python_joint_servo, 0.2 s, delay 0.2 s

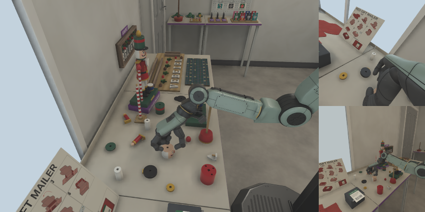R joints -1 18 85 21 -71 -15, 677 116 95, -7 20 -98, 94 33 0, 26, tips 22 24 129, 22 88 130, 8 52 89, -13 49 79. Torso joints 732. Base. Camera 584 652 739, 18 -77 -61, -98 -20 -3
arm.servo_j([-0.023, 0.316, 1.490, 0.374, -1.241, -0.262])
arm.gripper.move(0.026)
arm.move_thumb(0.022, 0.024, 0.129)
arm.move_index(0.022, 0.088, 0.130)
arm.move_middle(0.008, 0.052, 0.089)
arm.move_ring(-0.013, 0.049, 0.079)
torso.move(0.732)
base.move(0.000, 0.000, 0.000)

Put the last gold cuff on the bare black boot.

arm.servo_j([-0.155, 0.362, 1.278, 0.441, -1.128, -0.471])
arm.gripper.move(0.027)
arm.move_thumb(0.022, 0.025, 0.129)
arm.move_index(0.022, 0.087, 0.130)
arm.move_middle(0.008, 0.053, 0.089)
